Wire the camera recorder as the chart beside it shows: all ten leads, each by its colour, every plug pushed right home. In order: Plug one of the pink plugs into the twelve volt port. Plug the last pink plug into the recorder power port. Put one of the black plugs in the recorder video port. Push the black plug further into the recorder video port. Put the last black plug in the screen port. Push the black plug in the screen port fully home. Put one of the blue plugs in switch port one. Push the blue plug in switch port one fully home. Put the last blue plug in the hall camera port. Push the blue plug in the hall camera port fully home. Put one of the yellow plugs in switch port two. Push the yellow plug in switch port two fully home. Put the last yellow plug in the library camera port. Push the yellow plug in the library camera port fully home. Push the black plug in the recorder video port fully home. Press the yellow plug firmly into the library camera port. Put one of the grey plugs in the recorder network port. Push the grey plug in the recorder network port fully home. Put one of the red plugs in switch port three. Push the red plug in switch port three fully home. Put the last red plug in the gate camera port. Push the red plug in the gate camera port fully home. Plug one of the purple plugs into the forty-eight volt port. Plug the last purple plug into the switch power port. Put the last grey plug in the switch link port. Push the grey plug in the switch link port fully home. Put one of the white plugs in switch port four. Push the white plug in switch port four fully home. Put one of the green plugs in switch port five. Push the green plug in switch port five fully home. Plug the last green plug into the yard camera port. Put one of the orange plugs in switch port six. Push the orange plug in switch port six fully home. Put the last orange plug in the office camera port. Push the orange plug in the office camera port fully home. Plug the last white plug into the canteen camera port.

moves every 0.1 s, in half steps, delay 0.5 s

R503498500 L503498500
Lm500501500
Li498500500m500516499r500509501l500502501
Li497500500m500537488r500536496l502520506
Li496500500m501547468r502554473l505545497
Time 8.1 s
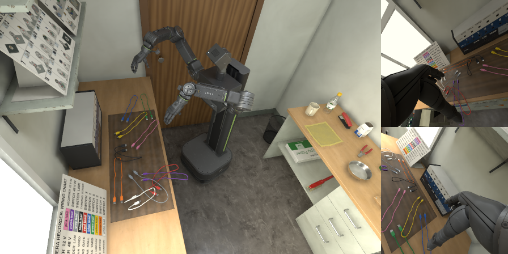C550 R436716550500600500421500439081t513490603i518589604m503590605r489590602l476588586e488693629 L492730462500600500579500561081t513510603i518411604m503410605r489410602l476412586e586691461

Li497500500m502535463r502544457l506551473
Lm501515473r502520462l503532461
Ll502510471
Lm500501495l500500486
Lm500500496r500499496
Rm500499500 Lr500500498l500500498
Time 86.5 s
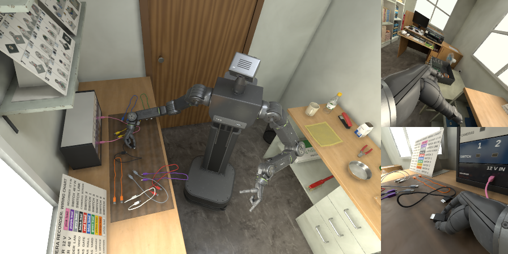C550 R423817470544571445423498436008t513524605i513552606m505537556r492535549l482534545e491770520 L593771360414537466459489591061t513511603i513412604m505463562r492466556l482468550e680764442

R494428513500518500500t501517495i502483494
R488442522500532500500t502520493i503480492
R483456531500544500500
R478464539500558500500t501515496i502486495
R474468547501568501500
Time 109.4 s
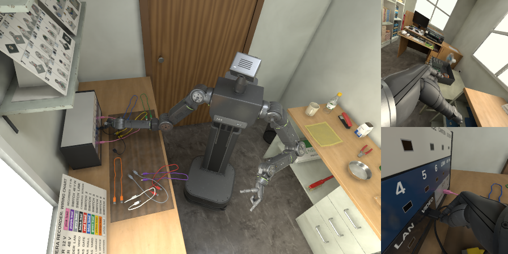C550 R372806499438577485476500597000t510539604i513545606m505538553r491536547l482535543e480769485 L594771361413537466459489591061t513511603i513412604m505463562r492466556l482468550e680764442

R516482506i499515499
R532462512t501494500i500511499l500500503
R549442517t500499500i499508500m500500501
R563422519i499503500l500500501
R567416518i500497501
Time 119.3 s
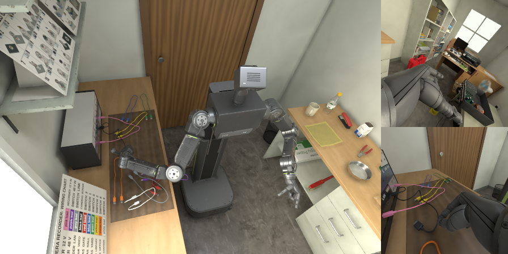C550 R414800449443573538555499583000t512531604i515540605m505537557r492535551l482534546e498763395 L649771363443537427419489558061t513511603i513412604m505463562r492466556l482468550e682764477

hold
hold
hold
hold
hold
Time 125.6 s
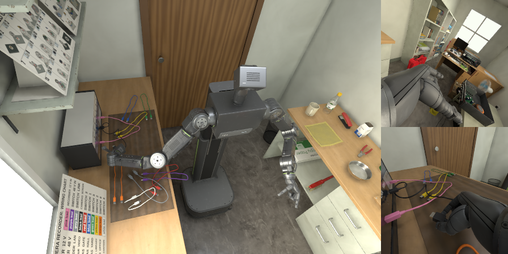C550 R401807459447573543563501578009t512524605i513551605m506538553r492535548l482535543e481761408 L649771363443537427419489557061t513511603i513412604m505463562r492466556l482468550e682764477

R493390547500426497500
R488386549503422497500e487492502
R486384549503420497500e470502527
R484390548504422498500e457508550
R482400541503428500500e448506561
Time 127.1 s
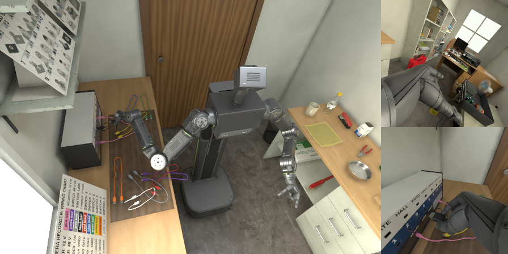C550 R402760474438577483474500596008t512524605i515551606m506538553r491536547l482536543e480759407 L649771363443537427419489557061t513511603i513412604m505463562r492466556l482468550e682764477

B494500500
B484500500
Rt500513497 B471499500
B459499500
B448499500
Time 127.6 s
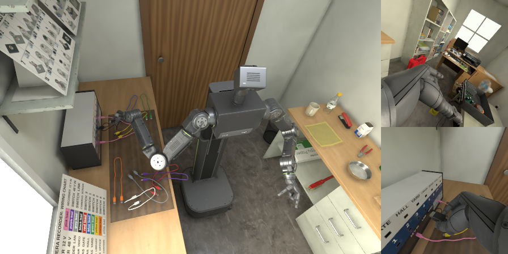C550 R402760474438577483474500596008t514524604i513552606m506538553r491536547l482536543e480759407 L649771363443537427419489557061t513511603i513412604m505463562r492466556l482468550e682764477

B441499499
B436499499
B434499500
B434499500
B437499500
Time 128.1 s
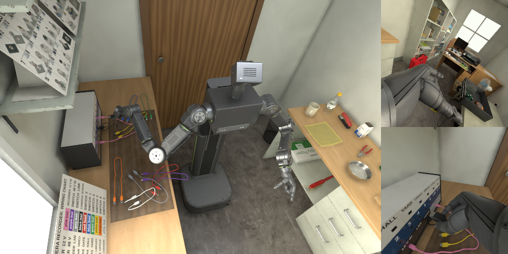C550 R399760487438577483474500597009t513524605i513551606m506538553r491536547l482536543e476759418 L645771375443537427419489557061t513511603i513412604m505463562r492466556l482468550e679764488

B443499500
B451499500
B462500499
B474500500
B487500500
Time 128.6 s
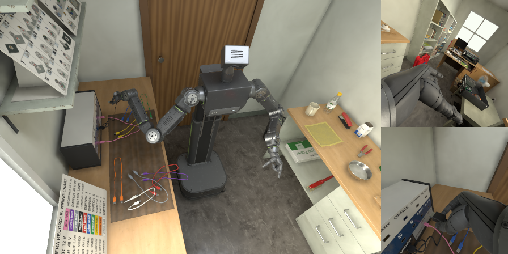C550 R390760520438577483474500597009t513524605i513551606m506538553r491536547l482536543e468759450 L636771408443537427419489558061t513511603i513412604m505463562r492466556l482468550e671764519

hold
hold
hold
hold
hold
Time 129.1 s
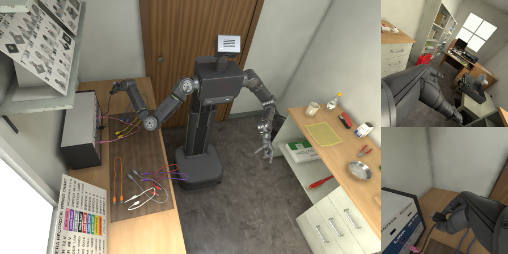C550 R384760542438577483474500597009t513524605i513551606m506538553r491536547l482536543e461759473 L630771429443537427419489558061t513511603i513412604m505463562r492466556l482468550e664764543

R489508503
R476516497
R453532490
R435546485t500513496
R426554484t500515496i502486495
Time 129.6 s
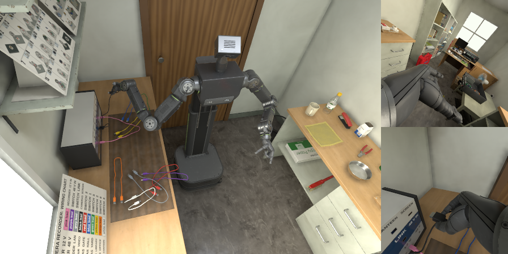C550 R384760541438577483474500597009t513524605i513551606m506538553r491536547l482536543e461759473 L630771428443537427419489558061t513511603i513412604m505463562r492466556l482468550e664764543

R427552483t501517495i503483494
R443540486t502520493i504481492
R461528489t503522492i504479491
R480514495t504524491i502477489
Rt506521493i499479491
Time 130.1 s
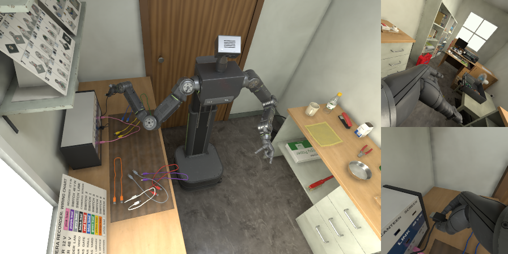C550 R375767539438577483474500597008t512524605i513551606m506538553r491536547l482536543e460758474 L630771428443537427419489558061t513511603i513412604m505463562r492466556l482468550e664764543

Rt507514496i501486495
Rt507513497i501488496
hold
Rt503514496
Rt501514496
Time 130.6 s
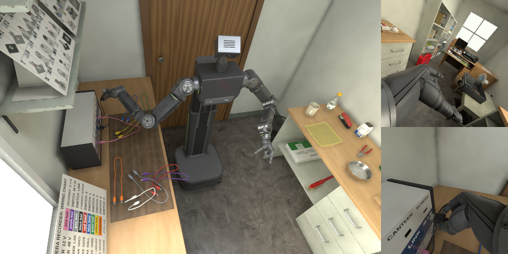C550 R367772536438577483474500597007t509525604i514551605m506538553r491536547l482536543e458757476 L630771428443537427419489558061t513511603i513412604m505463562r492466556l482468550e664764543

hold
hold
R496500504506498497500
R490500508512496495500
R482500508518492492500
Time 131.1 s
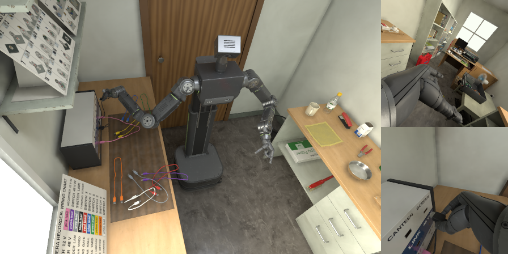C550 R367772536438577483474500597008t514524605i513551606m506538553r491536547l482536543e457757476 L630771428443537427419489558061t513511603i513412604m505463562r492466556l482468550e664764543

R476500508521492492500
R479500505517494493500
R486500504
R493500502
hold
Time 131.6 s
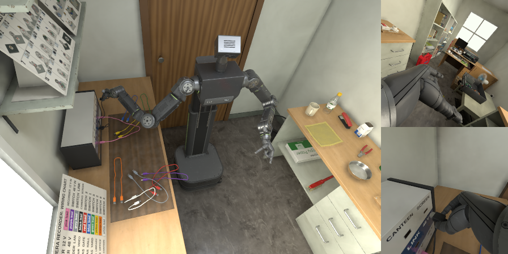C550 R365773537440579486472496596008t514524605i513551606m506538553r491536547l482536543e457757477 L630771428443537427419489558061t513511603i513412604m505463562r492466556l482468550e664764543

hold
Rt500514496
hold
hold
R501498501
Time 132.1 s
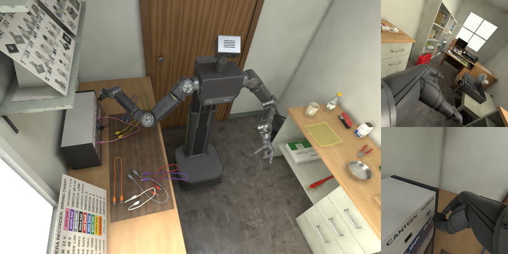C550 R362773538443582491469489595008t514524605i513551606m506538553r491536547l482536543e456757479 L630771428443537427419489558061t513511603i513412604m505463562r492466556l482468550e664764543

hold
hold
R497498500501502501500
R494498497503506503500
R491498498
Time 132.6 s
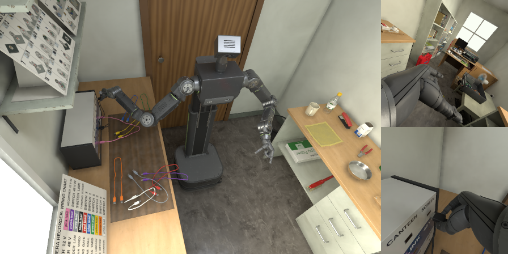C550 R362773538443582491469489595008t512524605i513551606m506538553r491536547l482536543e456757479 L630771428443537427419489558061t513511603i513412604m505463562r492466556l482468550e664764543

R493498499502504504500
R493498499
R493498499
R494498497500500500500
R494498497
Rt503516495i503484494
